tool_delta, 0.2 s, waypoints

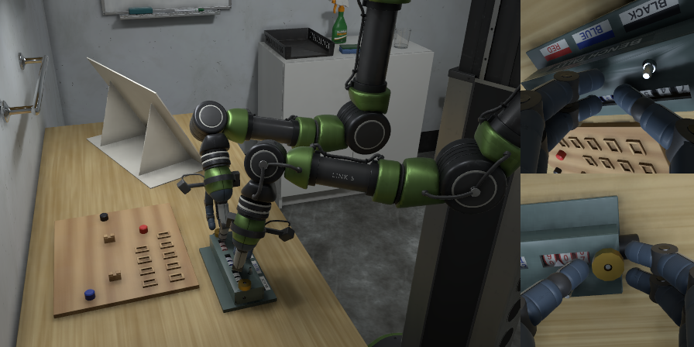R -83 649 968, 0 100 0, -32 0 95, 28, tips 0 -23 146, 12 22 147, -12 22 146. L -32 647 864, -14 91 40, -23 36 -90, 8, tips 0 14 146, 12 -11 146, -12 -11 147. Base. Camera 710, 0 47 88, 100 -1 0

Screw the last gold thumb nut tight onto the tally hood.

R502499503500500500489t500505500i500495500m500495500 L505505508501501500524t500524505i500500499m500501499 B500500500
